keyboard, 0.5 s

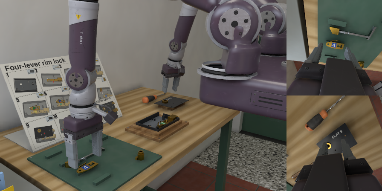R 132 349 1280, -10 97 21, 89 -1 46, 46. L -152 379 674, 0 100 0, 61 0 79, 74. Base. Camera 424, 0 29 96, 100 -1 0

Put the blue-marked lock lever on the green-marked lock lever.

L> f1 w1
